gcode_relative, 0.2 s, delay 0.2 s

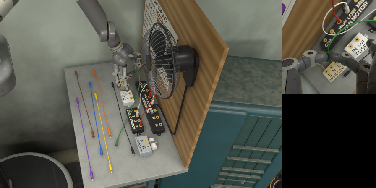R 692 97 136, 46 -12 -88, -81 -48 -35, 3, tips 0 -15 158, 30 95 176, 0 11 160, -30 95 176. Base. Camera 222 -960 1211, 30 61 -73, 93 -37 7

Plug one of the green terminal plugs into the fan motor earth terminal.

G91 G1 X20.9 Y-16.4 Z-7.3 A-12.0 B-0.4 C3.7 S0.3
